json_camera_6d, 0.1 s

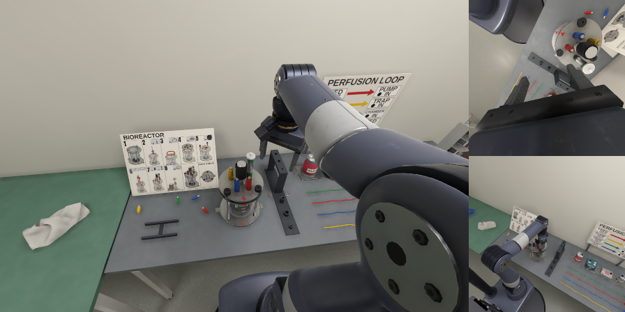R 123 13 529, 0 72 69, -84 -37 39, 80. Base. Head -7 44. Camera 763, 0 -72 -69
{"arm": {"position": [0.123, 0.013, 0.529], "rotation": [-0.542, 0.580, -0.608, -0.840, -0.375, 0.392], "gripper": 0.080}, "base": [0.000, 0.000, 0.000], "head": [-0.115, 0.760]}

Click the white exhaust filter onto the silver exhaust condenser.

{"arm": {"position": [0.132, 0.024, 0.519], "rotation": [-0.543, 0.578, -0.610, -0.840, -0.371, 0.396], "gripper": 0.080}, "base": [0.000, 0.000, 0.000], "head": [-0.114, 0.760]}
